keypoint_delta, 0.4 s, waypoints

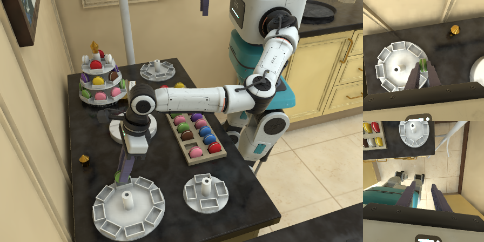R 98 458 1316, 0 100 0, -10 0 99, 50. L -173 657 549, -30 95 -10, -32 0 95, 21. Base. Camera 707, 0 64 77, 100 1 0

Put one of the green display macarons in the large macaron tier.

R500500500 L500516499499500510505500491 B500500500
